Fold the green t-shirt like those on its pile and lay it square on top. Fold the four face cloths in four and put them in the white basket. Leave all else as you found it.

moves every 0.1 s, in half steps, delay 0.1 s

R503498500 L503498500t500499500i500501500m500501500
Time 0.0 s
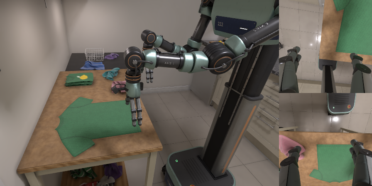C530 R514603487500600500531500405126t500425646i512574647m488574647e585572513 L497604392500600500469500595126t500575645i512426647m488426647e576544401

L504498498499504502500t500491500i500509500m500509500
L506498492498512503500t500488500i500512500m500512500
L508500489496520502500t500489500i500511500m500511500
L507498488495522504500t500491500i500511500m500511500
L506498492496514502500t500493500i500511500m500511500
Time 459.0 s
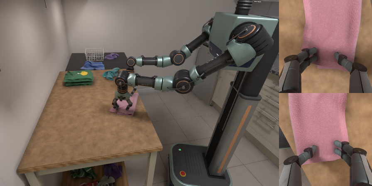C530 R485651509491597478401494512044t500469646i512530647m488530646e569583524 L480651464497597523599506488044t500531646i512470647m488470646e559585433

L502502501
R504502498
hold
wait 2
R506502499t500499500 L506502499
R508502499 L508502499t500500501
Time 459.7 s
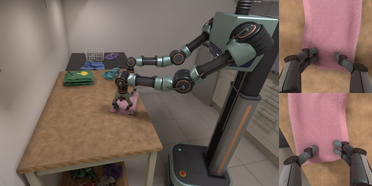C530 R485651509491597478401494512043t500469646i512530647m488530646e569583524 L480651464497597523599506488044t500531645i512470647m488470646e559585433

R513504499499498502500 L512502497503500500500t500500501
R517504500 L516504495
R522504501497500500500 L518504493
R522504501t500496501m500499500 L520504493502500501500t500504501
R522504501t500494501 L521506491t500505501m500502500
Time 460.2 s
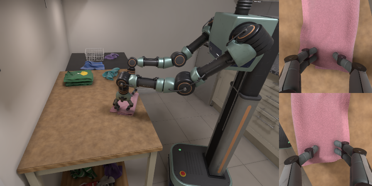C530 R487651509490597477401493511040t500473644i512530647m488531646e572586524 L482651464496597525599507488041t500527645i512470647m488469647e562587433

R522506501498498499500t500493501 L520506490501500498500t500506501
R522506501t500492501 L520506490t500508501
R522506501498500499500t500491502m500498500 L520508490501500498500t500509502m500503500
R520508503t500491502 L519508491t500509502
R518508503t500490502 L517508490t500510502m500504500
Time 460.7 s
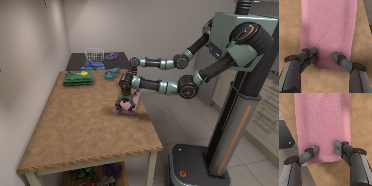C530 R490652509490596475401493511040t500473644i512530647m488531647e576590523 L485651463496596527599508488041t500527645i512470647m488468647e566591431

Rt500489502m500497500 Lt500510502
Lt500511502m500505500
Rt500488503
Rt500487503m500497500 Lt500511501m500505499
R512506501m500497500 L512508494t500511501
R514500501t500487502 L514500495t500511501
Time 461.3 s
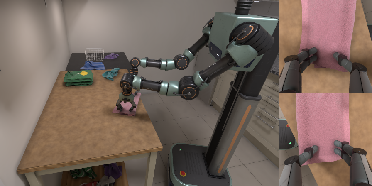C530 R491651509490596475401493511041t500471645i512530647m488530647e577591523 L486651462496596527599507489043t500530645i512470647m488470647e567592431

R514492501500500500500t500487502 L514492495500498500500
R508482503500504500500t500489501 L504482495500494500500
R500478503500510500500m500501500 L496476495500490500500t500497500i500502500m500502500
R498482503t500498499i500499500m500498500 L494482498t500487498i500506499m500505499
Rt500514497i500492498m500492498 L498494499t500478495i500512497m500511497
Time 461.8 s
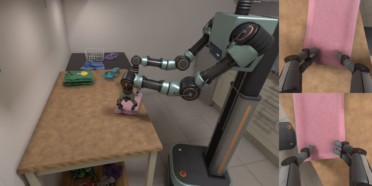C530 R492648509489596475402493516053t500458647i512530647m488528647e578592523 L486648461495596527600507493048t500537646i512471647m488474646e568593431

Rt500501499i500501500m500502500 Lt500498499i500499500m500496500
Rt500505499i500502500 Lt500504501i500495501m500493501
Rt500503500i500504501 Lt500508502
R500498500502502501500i500496500m500496500 L500496500500498500500t500497501i500503501m500502501
R482492504500508503500t500511500i500495500m500495500 L482490501499492502500t500496500i500505500m500504500
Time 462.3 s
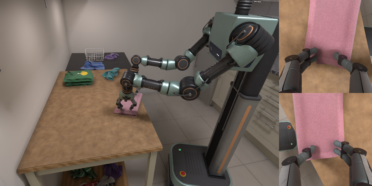C530 R492648510489596476402493516046t500466646i512530646m488529647e578592523 L486648461495596527600507494042t500531645i512471647m488471646e568593431

R466486510500512503500t500505500 L460484500498488503500t500495500
R459488515500514503500t500505500i500496500m500497500 L453488500499486502500
R464494516500514500500i500498500m500497500 L457494498500486500500t500490497i500507498m500507498
R468496514500512500500t500509497i500494498m500493498 L462496497500488503500t500497499i500503499m500502499
R467494511500512503500t500503500i500499500m500498500 L461494499500488503500t500491498i500507499m500507499
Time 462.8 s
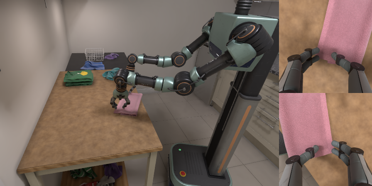C530 R482646513486596477404492527032t500474645i512523646m488523647e572586525 L475646461491596525600508505027t500522644i512478646m488478646e560586431

R472500507500514503500t500508498i500494499m500494499 L469502502499486502500t500504502i500498501m500498501
R475508504500514500500t500498501i500502501m500503501 L475508507499486502500i500497501
R486514499500508500500 L490514507500492500500
R495514496 L496514505
R502510497 L503510502
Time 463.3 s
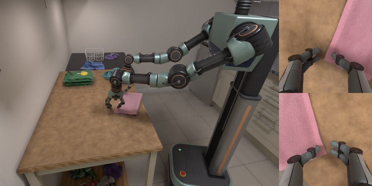C530 R475648514483596479407491536027t500477645i512522646m488522647e565578528 L468648462488596524599508515029t500524646i512478646m488478646e552577431

hold
hold
hold
R514498501 L511498495
R524498500 L518498493502500501500
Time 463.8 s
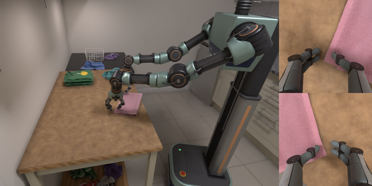C530 R475649514482596479407491536029t500477645i512523646m488523647e564578528 L468649462488596524599509515030t500524646i512477646m488477646e551577432

R527504497 L519502494
R521506495500502500500 L516506499
L509506501
R503502500500500500500
hold
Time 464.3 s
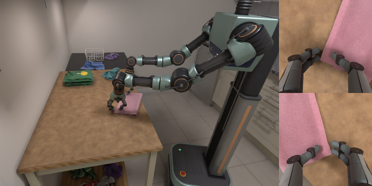C530 R480651513482596479408491537029t500477645i512523646m488523647e570584526 L471651462488596524598509515030t500524646i512477646m488477646e556582431

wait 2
Rt500499501
R503500500 L503500500
R503502500 L503502500
R503502500 L502502501
R503504500 L502502501
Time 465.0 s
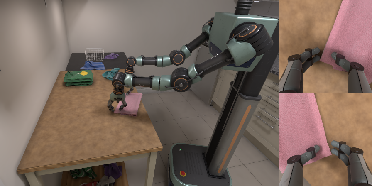C530 R480651513482596479407491537029t500476646i512523646m488523647e569584526 L471651462488596524599509515030t500524646i512477646m488477646e555581431

L502502501
Rt500499500 L502502501
hold
L502502501
R503502500
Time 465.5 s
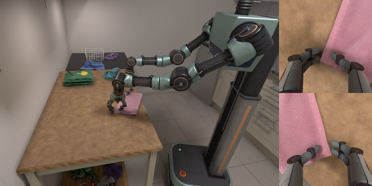C530 R480651513482596479407491537029t500477645i512523646m488523647e569583526 L471652462488596524599509515030t500524645i512477646m488477646e555581431

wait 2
Rt500504500i500496500m500495500 Lt500495500i500504500m500504500
hold
Rt500504500i500496500m500495500 Li500505500
Rt500505500i500496500m500495500 Lt500500499i500505500m500504500
R500502500i500496500m500495500 L500504500i500504500m500504500
